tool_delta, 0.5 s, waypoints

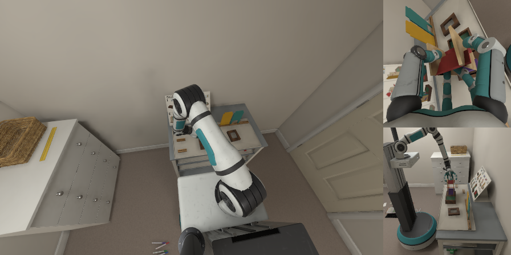R 102 847 556, 76 57 31, -57 81 -10, 32, tips 0 -31 147, 57 -18 147, 12 17 146, -12 17 147, -57 -18 147. Base. Camera 1050, 0 82 58, 100 0 0

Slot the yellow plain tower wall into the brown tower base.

R500499475500500500499t500500501i500500500m500500500r500500500l500500500 B500500500
